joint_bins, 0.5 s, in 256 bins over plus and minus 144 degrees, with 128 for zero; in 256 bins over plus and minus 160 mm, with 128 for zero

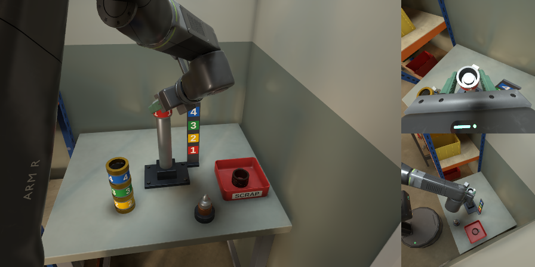R joints 29 44 69 59 59 82, 663 -189 260, 61 50 -62, 63 -77 1, 51. Torso joints 476. Base. Camera 18 -216 605, 82 -10 -56, -11 -99 3

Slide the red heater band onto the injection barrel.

128 136 129 133 124 119 95 128 128 128 128
